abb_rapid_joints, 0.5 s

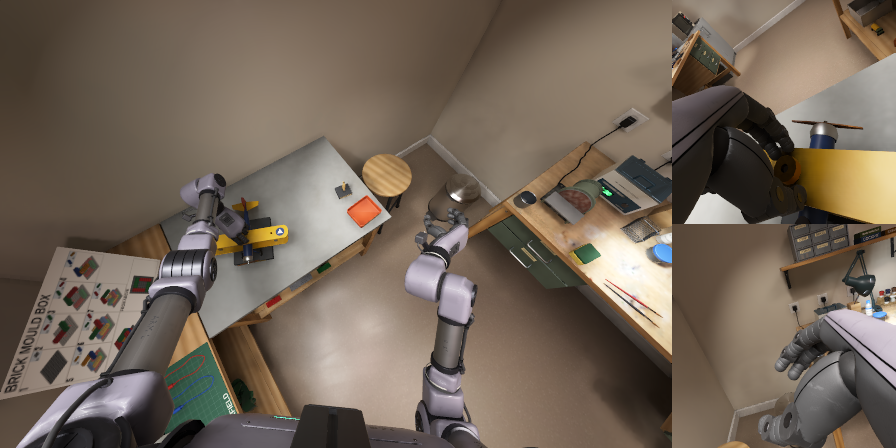R joints -12 3 135 145 62 -88, 485 -262 412, 83 7 -56, 22 -96 20, 46, tips 15 16 124, 23 77 126, 5 78 125, -14 78 122, -34 78 109. L joints 40 18 34 36 -105 -144, 452 400 162, 0 0 -100, 62 78 0, 35, tips 15 -22 124, 23 -71 125, 5 -72 125, -11 -40 66, -27 -38 59. Torso joints 777. Base. Camera 216 5 984, 36 3 -93, 8 -100 0
T_ROB_R: MoveAbsJ [-11.9,2.9,135.1,144.9,62.2,-88.1], vmax, fine, tool0;
T_ROB_R: g_MoveTo 46.3;
T_ROB_R: Set_thumb [15.1,16.2,124.1];
T_ROB_R: Set_index [23.2,77.2,125.6];
T_ROB_R: Set_middle [5.0,77.7,125.1];
T_ROB_R: Set_ring [-13.5,77.9,121.8];
T_ROB_R: Set_little [-34.5,77.7,109.4];
T_ROB_L: MoveAbsJ [39.5,18.4,33.8,36.1,-105.5,-144.0], vmax, fine, tool0;
T_ROB_L: g_MoveTo 35.0;
T_ROB_L: Set_thumb [14.9,-21.5,123.7];
T_ROB_L: Set_index [22.7,-71.2,124.8];
T_ROB_L: Set_middle [5.0,-71.8,125.0];
T_ROB_L: Set_ring [-11.3,-40.3,65.6];
T_ROB_L: Set_little [-27.1,-37.7,59.2];
Set_torso [777.0];
Set_base [0.0,0.0,0.0];

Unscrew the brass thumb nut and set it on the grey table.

T_ROB_R: g_MoveTo 46.4;
T_ROB_R: Set_thumb [15.4,15.8,124.1];
T_ROB_R: Set_index [23.6,77.9,125.8];
T_ROB_R: Set_middle [5.0,78.4,125.4];
T_ROB_R: Set_ring [-13.9,77.9,121.8];
T_ROB_R: Set_little [-34.1,77.6,109.5];
T_ROB_L: MoveAbsJ [38.8,18.5,34.8,36.6,-105.6,-143.2], vmax, fine, tool0;
T_ROB_L: g_MoveTo 25.7;
T_ROB_L: Set_thumb [14.9,-27.0,123.7];
T_ROB_L: Set_index [22.2,-65.7,124.8];
T_ROB_L: Set_middle [5.0,-65.2,125.0];
T_ROB_L: Set_ring [-11.4,-40.3,65.7];
T_ROB_L: Set_little [-27.5,-38.1,58.6];
Set_base [0.0,0.1,0.0];
